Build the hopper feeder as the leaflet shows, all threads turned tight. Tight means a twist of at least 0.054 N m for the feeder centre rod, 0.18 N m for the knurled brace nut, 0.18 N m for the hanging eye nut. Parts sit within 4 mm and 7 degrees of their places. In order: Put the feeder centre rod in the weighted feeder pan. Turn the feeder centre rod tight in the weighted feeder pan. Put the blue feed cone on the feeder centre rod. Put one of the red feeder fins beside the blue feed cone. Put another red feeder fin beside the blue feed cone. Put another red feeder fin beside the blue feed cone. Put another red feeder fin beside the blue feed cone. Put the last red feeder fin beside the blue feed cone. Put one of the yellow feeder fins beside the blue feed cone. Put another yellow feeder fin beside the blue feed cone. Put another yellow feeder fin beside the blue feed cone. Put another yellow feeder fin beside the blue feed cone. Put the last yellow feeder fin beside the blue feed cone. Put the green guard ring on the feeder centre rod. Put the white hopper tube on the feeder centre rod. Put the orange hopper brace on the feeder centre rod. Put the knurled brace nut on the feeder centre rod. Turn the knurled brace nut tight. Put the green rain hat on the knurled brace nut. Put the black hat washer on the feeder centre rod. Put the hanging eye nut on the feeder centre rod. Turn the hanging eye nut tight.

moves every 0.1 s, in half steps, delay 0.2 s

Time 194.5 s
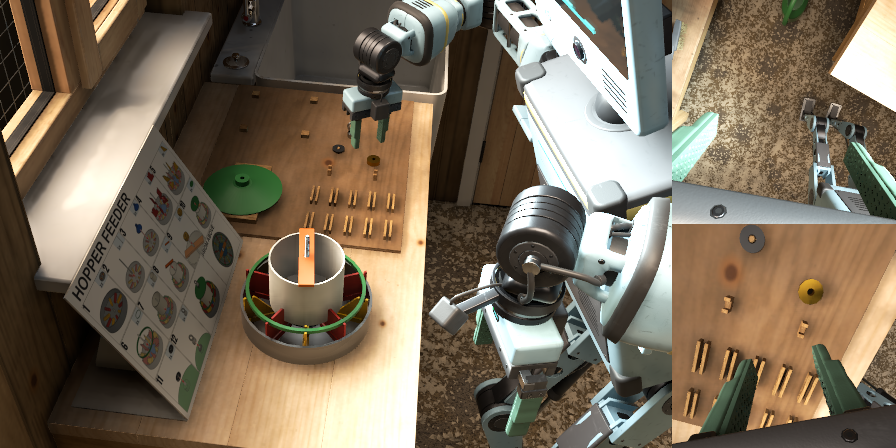C542 R527744590499600502590500543052e590681630 L549672381500600500486500599110e622628358

R509556528500494500500
R502548511500498500500
R499530502
R500510500
hold
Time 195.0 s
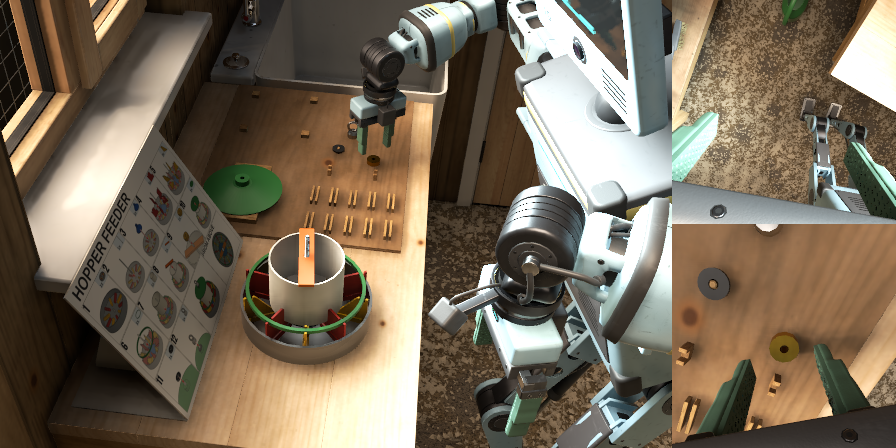C542 R531757601500600500588500548052e600682632 L549672381500600500486500599110e622628358

hold
R500516500
R498534499
R499540497
R501536498500500500460
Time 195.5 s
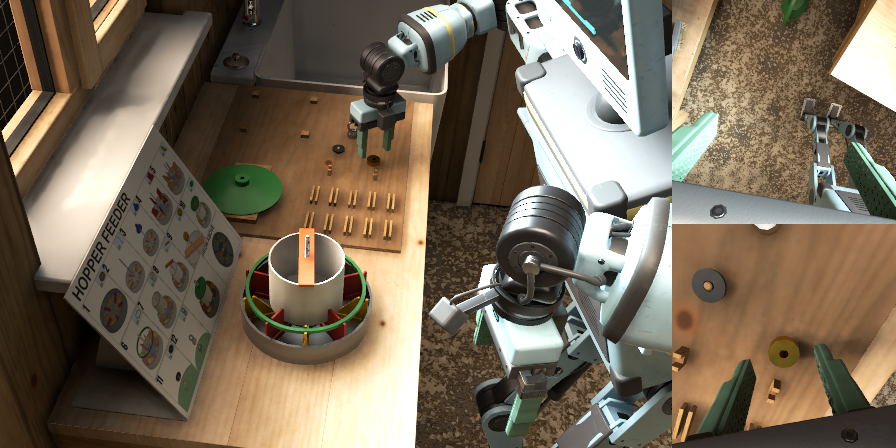C542 R531760601500600500588500548052e599682631 L549672381500600500486501599110e622628358

R500522500500500500460
R500508500500500500460
R500500500500500500468
hold
hold
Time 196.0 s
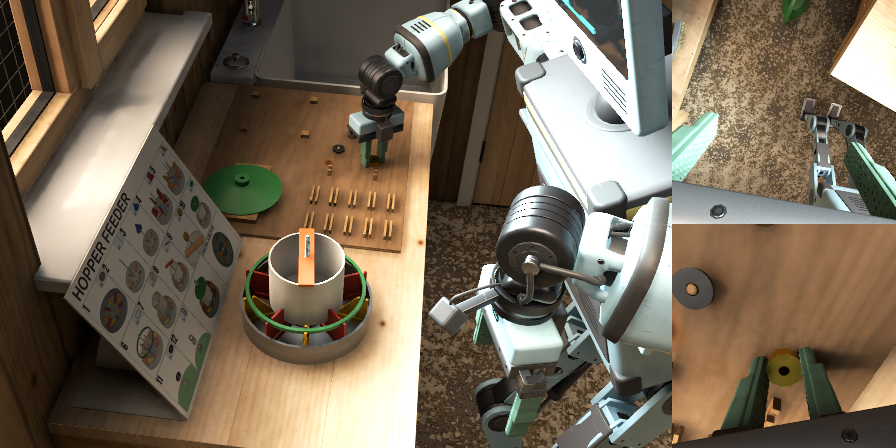C542 R531766601500600500588500548027e596682631 L549672381500600500486501599110e622628358

R500496500
R500478500
R499454497
R499426491500496500500e518502504
R494406479500488500500e508502501
R484408448500472500500e476496496
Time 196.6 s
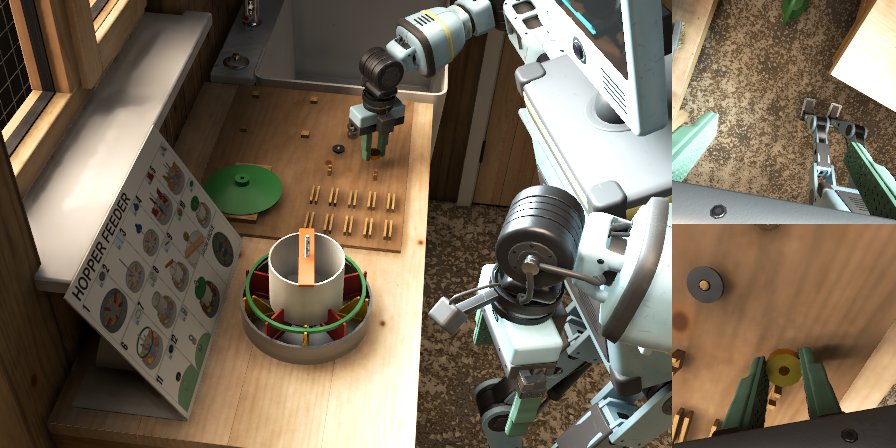C542 R531759601500600500588500548027e598682631 L549672381500600500486501599110e622628358

R473418417500456500500
R466434396501444498500
R461446384501438498500
R460450379500436500500e385470466
R460448379500436500500
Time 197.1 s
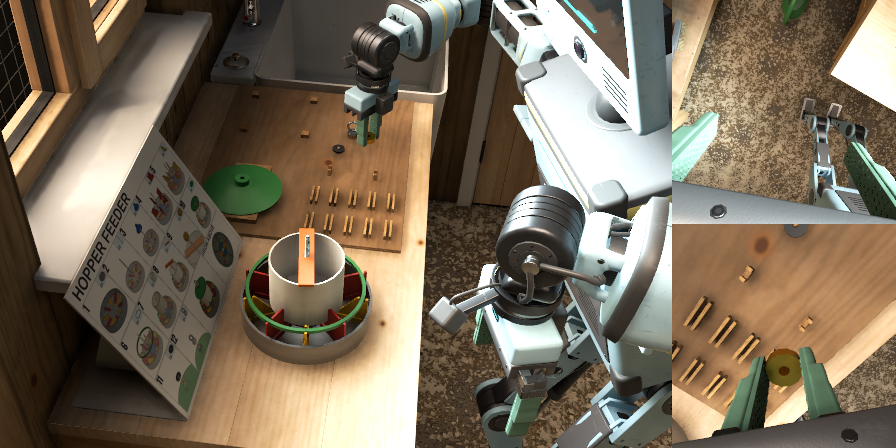C542 R525738581500600500565500576027e588680630 L549673381501600499486501599110e622628358

R462446382499438502500
R462450380498438499500
R460450379498436499500e399462424
R460450379500436500500e406462416
R460456379499436502500e414466406
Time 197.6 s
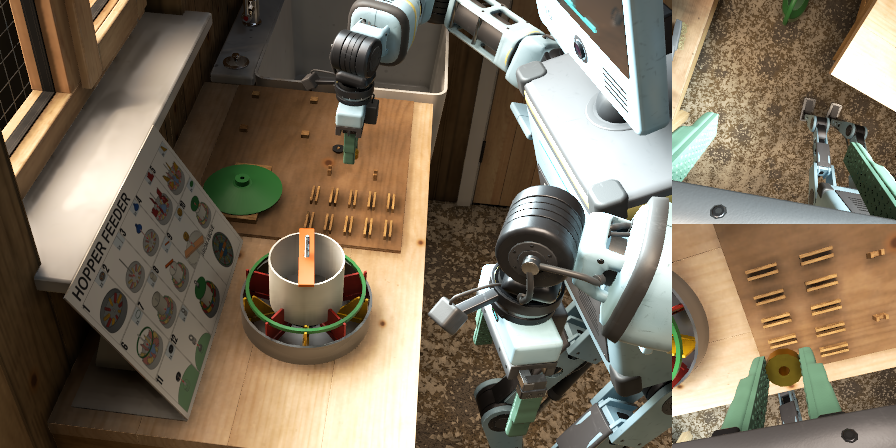C542 R514724548501600500510500599027e557672616 L549672381500600499486501599110e622628358

R462466375499436502500e421474397
R461478373497434501500e429478390
R459490372498432499500
R457498376500434500500
R461502384499438502500
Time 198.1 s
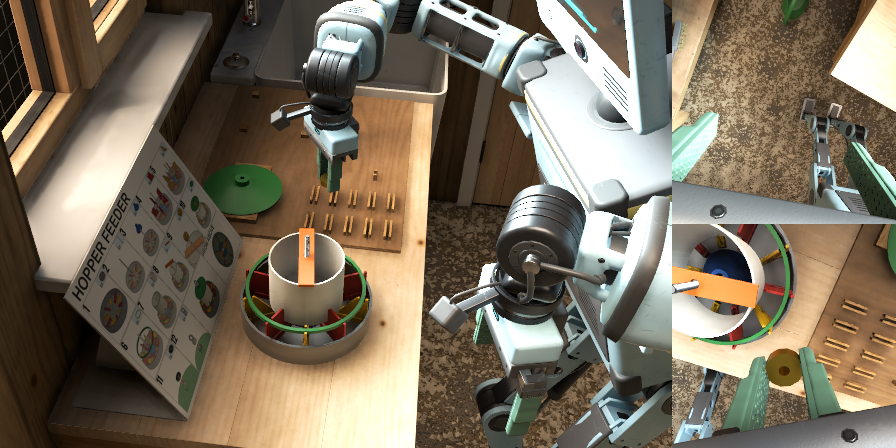C542 R503714515500600500451500587027e534663589 L549672381500600499486501599110e622628358

R472510415499454502500
R483518450499472502500e487506451
R491514478497488501500
hold
R499500502
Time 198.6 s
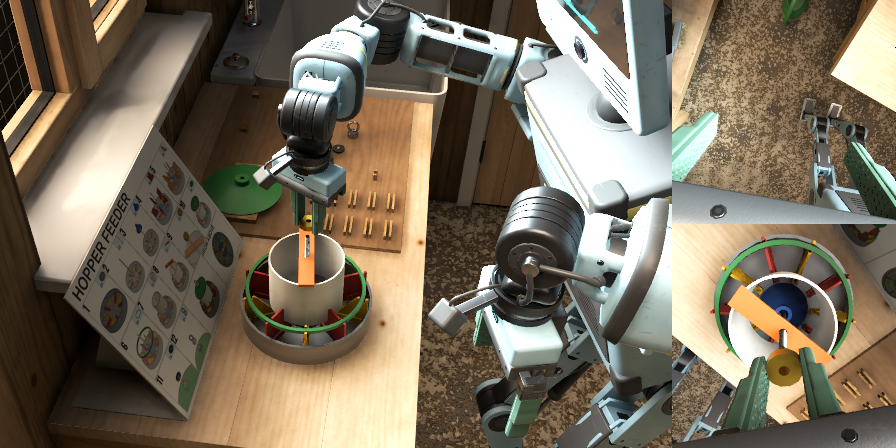C542 R496717491500600501419500559027e525664564 L549673381501600499486501599110e622628358

hold
hold
R500504500
R500510500
R500512500
